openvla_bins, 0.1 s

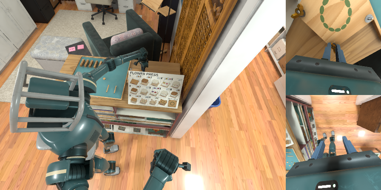R 75 322 636, -1 52 86, 13 85 -51, 58. L 2 -238 1341, -1 52 85, -44 -77 47, 16. Base. Camera 1952, 1 -52 -85

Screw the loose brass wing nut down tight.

128 128 128 128 128 128 134 128 128 128 127 150 164 36 128 128 128
